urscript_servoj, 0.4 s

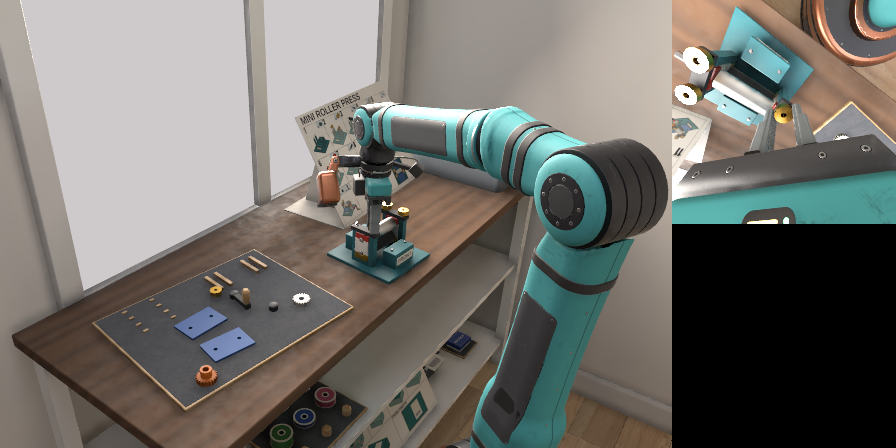R joints 42 -13 117 0 76 -72, 405 -303 117, 0 0 -100, -50 86 0, 24. Camera 32 795 740, 34 -81 -47, -92 -39 2
servoj([0.7256, -0.2223, 2.0360, 0.0043, 1.3260, -1.2542])
rq_move(200)

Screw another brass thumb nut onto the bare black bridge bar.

servoj([0.7248, -0.2236, 2.0410, -0.0034, 1.3275, -0.2151])
rq_move(255)
